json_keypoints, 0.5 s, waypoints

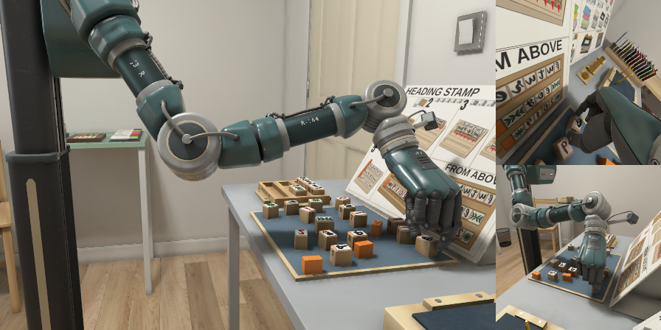R 582 -429 34, 1 0 -100, 26 -96 0, 19, tips 15 23 124, 15 70 126, 7 44 74, -10 40 66, -21 39 59. Base. Camera 196 -936 263, 19 96 -20, 98 -19 0
{"arm": {"points": [581.2, -429.2, 153.5, 577.4, -410.2, 33.5, 587.5, -447.3, 33.5], "thumb": [15.3, 23.5, 124.2], "index": [15.4, 70.1, 125.6], "middle": [6.5, 43.9, 74.0], "ring": [-10.2, 40.0, 66.0], "little": [-21.3, 39.1, 59.3]}, "base": [0.0, 0.0, 0.000]}

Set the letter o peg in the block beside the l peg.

{"arm": {"points": [581.2, -429.2, 153.7, 579.9, -419.1, 33.7, 585.1, -438.4, 33.6], "thumb": [16.4, 41.8, 120.4], "index": [17.3, 49.4, 121.1], "middle": [6.5, 43.9, 71.0], "ring": [-10.2, 39.9, 63.0], "little": [-21.3, 39.1, 57.3]}, "base": [0.0, 0.1, 0.000]}
